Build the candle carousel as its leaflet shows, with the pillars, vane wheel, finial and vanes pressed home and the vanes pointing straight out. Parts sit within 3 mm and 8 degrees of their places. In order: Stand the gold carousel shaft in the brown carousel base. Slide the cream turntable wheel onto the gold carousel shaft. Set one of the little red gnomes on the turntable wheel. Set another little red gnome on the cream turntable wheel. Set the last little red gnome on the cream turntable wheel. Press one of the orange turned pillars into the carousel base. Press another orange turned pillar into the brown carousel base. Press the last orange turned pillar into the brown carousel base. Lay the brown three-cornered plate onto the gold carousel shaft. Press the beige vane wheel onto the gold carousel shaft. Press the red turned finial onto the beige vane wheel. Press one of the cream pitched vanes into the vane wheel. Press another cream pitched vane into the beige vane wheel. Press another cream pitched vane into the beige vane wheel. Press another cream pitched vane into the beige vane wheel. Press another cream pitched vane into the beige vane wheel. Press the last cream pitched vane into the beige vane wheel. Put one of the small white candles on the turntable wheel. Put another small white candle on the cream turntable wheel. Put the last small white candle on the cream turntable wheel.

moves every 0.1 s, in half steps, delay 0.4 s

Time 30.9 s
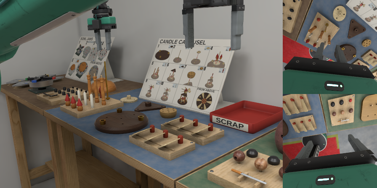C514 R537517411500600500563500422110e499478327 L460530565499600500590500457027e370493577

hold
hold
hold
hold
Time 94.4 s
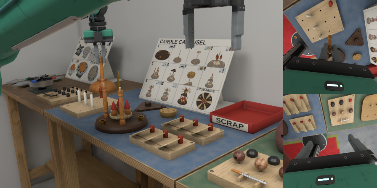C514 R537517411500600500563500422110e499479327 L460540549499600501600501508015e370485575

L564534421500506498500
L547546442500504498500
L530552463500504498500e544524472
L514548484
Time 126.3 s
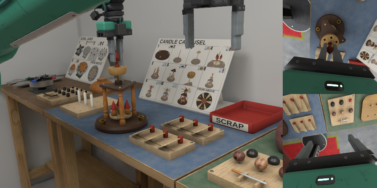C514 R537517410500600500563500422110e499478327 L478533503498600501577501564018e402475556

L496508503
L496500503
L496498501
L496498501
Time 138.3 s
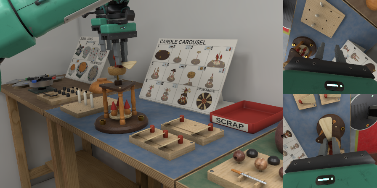C514 R482535497501600499422500437014e510466410 L463530564499600500551500586032e370479574

hold
R498472498
R498446498
R499436494500506500500
R504440487500516500500
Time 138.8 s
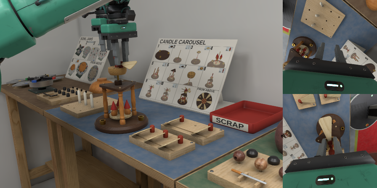C514 R482535497500600499422499437022e510466410 L463530564499600500551500586032e370479574

R518452471500540500500e495472468
R531468452500566500500e500472449
R541486439500584500500e504480437
R544502434502594500500
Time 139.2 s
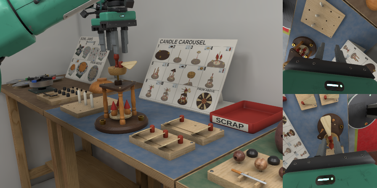C514 R482525497500600499420499440022e509462408 L463530564499600500551501586032e370480574

R546518434502596500500
R544534434500596500500
R542558436500592500500e507510446
R541580443500586500500e509516456
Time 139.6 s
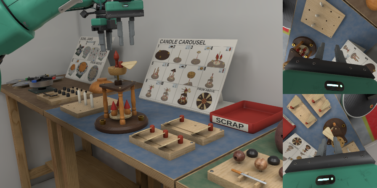C514 R489519486500600499401499489022e508456397 L463530564499600500551501586032e370479574

R531600454500566500500
R519610470500542498500
R510612484500522498500
R501604496e518540525
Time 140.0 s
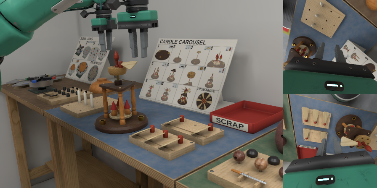C514 R499530472499600500418499557022e509457382 L463530563499600500551500586032e370480574

R498590498500500500500e518546525
R498572498e521558517
R500554498e516548512
R500536498e508528511
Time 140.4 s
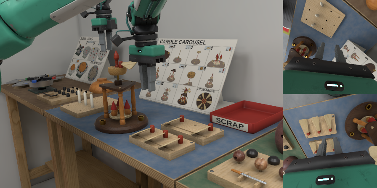C514 R503554467500600500437500578022e513465379 L463530563499600500551500586032e370480574

R498518498
hold
hold
hold
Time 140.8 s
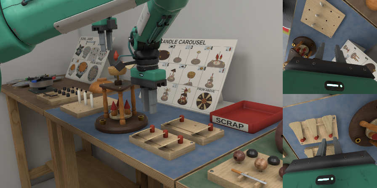C514 R503569466499600500437500578022e517475382 L463530563499600500551500586032e370479574

R498514500
R498528500
R498536500
R498538498
R498532498
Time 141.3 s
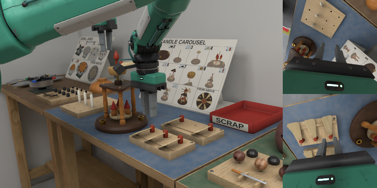C514 R503571466500600500437500578022e517476382 L463530563499600500551500586032e370480574

R500524498e505526507
R500512498e505522503
hold
hold
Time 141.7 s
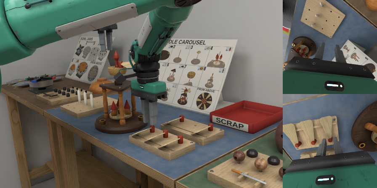C514 R502578467499600500437500577022e518480385 L463530564499600500551500586032e370480574

hold
R498498498500500500478
hold
hold
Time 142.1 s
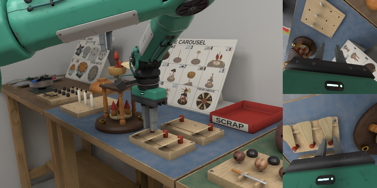C514 R503582467499600500437500578022e519484385 L463530563499600500551500586032e370479574

hold
hold
hold
R498472498
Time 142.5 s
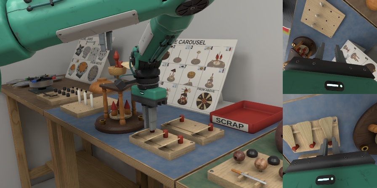C514 R502582467499600500437500578014e519484385 L463530564499600500551500586032e370480574

R498440498
R498406498
R496386499e486450478
R496374501e483444481
R494372503e481448485
R487374510500504500500e481452497
